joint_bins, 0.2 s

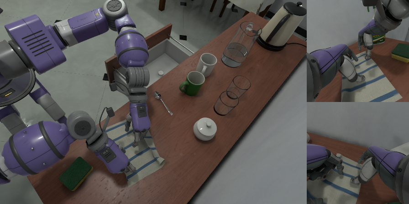R joints 130 -2 -91 80 -128 77 -76, 596 184 898, 11 31 -95, 98 -18 6, 37, tips 15 11 124, 15 82 125, 6 43 74, -10 40 66. L joints -10 106 40 111 111 -31 12, 538 247 901, 3 -38 -92, -94 30 -15, 37, tips 15 -11 124, 15 -82 125, 6 -44 74, -10 -41 66. Torso joints 279. Camera 728 101 1545, -32 41 -85, 70 71 8

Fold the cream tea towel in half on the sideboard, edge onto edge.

126 128 133 145 129 140 138 97 128 128 128 128 128 128 128 128 128 128 128 128 121 146 130 104 143 114 127 98 128 128 128 128 128 128 128 128 128 128 128 128 129
